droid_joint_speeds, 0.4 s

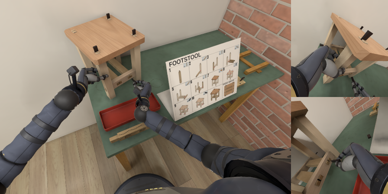R joints 16 12 -44 90 -53 -58 157, 623 -87 75, 87 40 -29, 43 -90 2, 0, tips 15 38 124, 16 54 125, 7 45 64, -10 43 56, -22 41 51. L joints 31 34 -45 107 7 -42 115, 619 65 182, 43 -80 -42, -88 -47 0, 18, tips 15 -24 124, 15 -69 125, 6 -45 63, -10 -42 56, -22 -42 51. Torso joints 664. Base. Head -14 54. Camera 122 -17 627, 58 -14 -80, -24 -97 0

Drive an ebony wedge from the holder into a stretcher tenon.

[0.04, -0.13, 0.05, -0.09, 0.00, -0.08, 0.04, 1.00, 0.000, 0.000, 0.000, 0.000, 0.000, 0.000, 0.000, 0.000, 0.000, 0.000, 0.000, 0.000, 0.000, 0.000, 0.000, 0.00, 0.00, 0.00, 0.00, 0.00, 0.00, 0.00, 0.98, 0.000, 0.000, 0.000, 0.000, 0.000, 0.000, 0.000, 0.000, 0.000, 0.000, 0.000, 0.000, 0.000, 0.000, 0.000, 0.000, 0.000, 0.000, 0.000, 0.00, 0.00]
